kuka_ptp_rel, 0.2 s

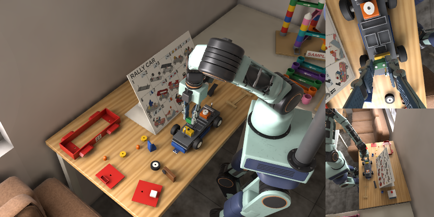R joints -52 48 -73 142 71 49 36, 322 -59 133, 0 1 -100, -92 39 0, 27. Torso joints 407. Base. Camera 192 845 1138, 18 -66 -73, -96 -28 1

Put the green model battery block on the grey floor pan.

PTP_REL {A1 5.17, A2 1.63, A3 5.52, A4 1.08, A5 6.07, A6 -2.60, A7 -6.08}
GRIP(21.1)
